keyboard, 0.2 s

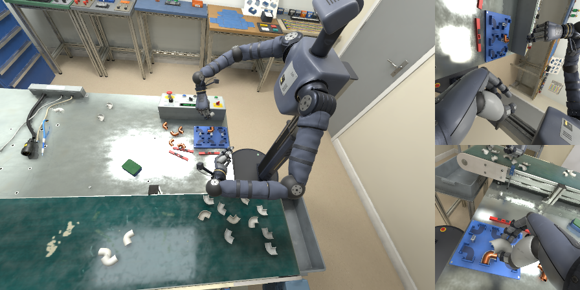R 54 838 786, 37 93 -3, -8 0 -100, 21, tips 15 28 125, 24 63 125, 7 63 125, -10 41 64, -21 39 58. L 154 724 468, 60 -27 75, 28 -81 -52, 5, tips 15 -33 124, 15 -61 126, 7 -44 74, -10 -40 66, -21 -39 59. Base. Camera 1011, 11 83 55, 99 -13 0

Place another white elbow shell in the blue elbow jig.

R> d10 f30 s3 k1 q16 j7 x2 L> d25 r6 s49 k2 e5 j9 x1
